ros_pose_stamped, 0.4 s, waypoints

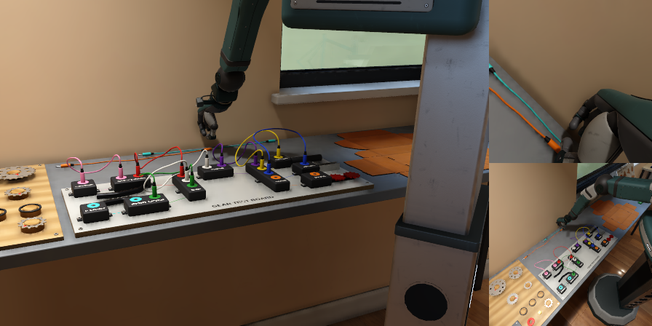R 614 -370 39, 5 -5 -100, 82 -56 7, 7, tips 18 31 107, 18 63 108, 6 43 74. Base. Camera -162 842 426, 45 -84 -31, -88 -48 2
pose: {position: {x: 0.6140, y: -0.3703, z: 0.0391}, orientation: {x: 0.883, y: 0.467, z: 0.012, w: 0.034}}
gripper: {position: 0.0070}
thumb: {thumb_x: 0.0175, thumb_y: 0.0311, thumb_z: 0.1066}
index: {index_x: 0.0179, index_y: 0.0628, index_z: 0.1077}
middle: {middle_x: 0.0061, middle_y: 0.0433, middle_z: 0.0742}
base: {forward: 0.0000, left: 0.0000, turn_left: 0.000}

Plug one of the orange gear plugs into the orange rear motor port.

pose: {position: {x: 0.6151, y: -0.3693, z: 0.0032}, orientation: {x: 0.883, y: 0.468, z: 0.010, w: 0.038}}
gripper: {position: 0.0058}
thumb: {thumb_x: 0.0176, thumb_y: 0.0313, thumb_z: 0.1066}
index: {index_x: 0.0175, index_y: 0.0622, index_z: 0.1074}
middle: {middle_x: 0.0065, middle_y: 0.0434, middle_z: 0.0738}
base: {forward: 0.0000, left: 0.0000, turn_left: -0.001}
